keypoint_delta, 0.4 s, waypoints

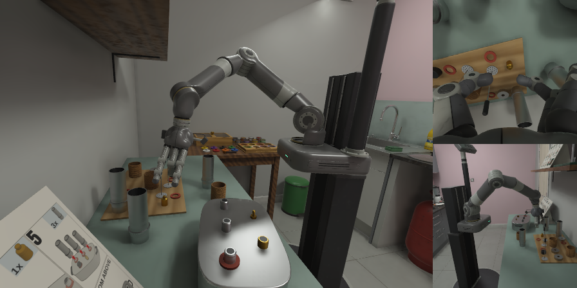R -143 288 701, -12 99 -5, -6 -5 -100, 45, tips 0 -35 158, 30 125 157, 0 33 160, -30 125 157. Base. Camera 419, 1 24 97, 100 -4 0

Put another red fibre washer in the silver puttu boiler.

R491561545485499497512498490t500499500i500500500m500501500r500499500
